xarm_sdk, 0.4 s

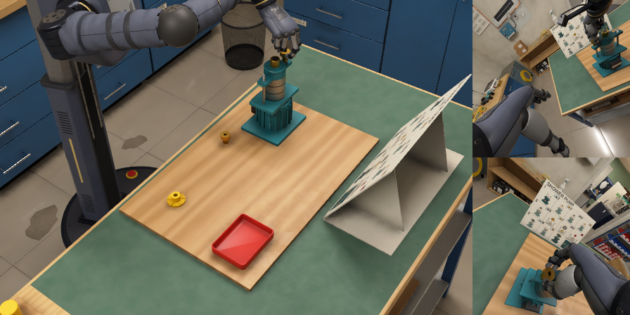R 579 17 240, 0 0 -100, 88 -47 0, 20, tips 16 29 124, 23 64 125, 6 63 124, -9 40 61, -21 39 55. L 391 328 331, 0 0 -100, -99 17 0, 96, tips 15 12 123, 21 -106 124, 4 -106 125, -13 -107 122, -28 -104 102. Base. Camera 908 -1399 1261, -23 68 -70, 96 29 -3
right.set_servo_cartesian([579.0, 17.0, 240.0, -179.8, 0.1, 62.1])
right.set_gripper_position(176)
right.move_thumb(15.8, 29.1, 124.0)
right.move_index(23.4, 64.3, 125.0)
right.move_middle(6.4, 63.5, 124.3)
right.move_ring(-9.4, 40.2, 60.5)
right.move_little(-20.9, 39.4, 54.7)
left.set_servo_cartesian([391.3, 327.6, 331.3, 179.8, 0.0, -99.8])
left.set_gripper_position(850)
left.move_thumb(15.1, 12.0, 123.1)
left.move_index(21.1, -105.7, 124.2)
left.move_middle(4.0, -106.2, 125.3)
left.move_ring(-12.5, -106.9, 121.5)
left.move_little(-28.1, -104.4, 102.2)
base.move(0.0, 0.0, 0.0)

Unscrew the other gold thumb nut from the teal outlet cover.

right.set_servo_cartesian([579.1, 17.1, 239.8, -179.9, 0.0, 113.4])
right.set_gripper_position(43)
right.move_thumb(16.8, 46.1, 119.0)
right.move_index(22.4, 56.5, 123.0)
right.move_middle(6.3, 58.1, 122.4)
right.move_ring(-10.4, 41.1, 56.9)
right.move_little(-21.1, 40.8, 51.4)
left.set_servo_cartesian([392.1, 328.2, 330.9, 179.8, 0.1, -99.8])
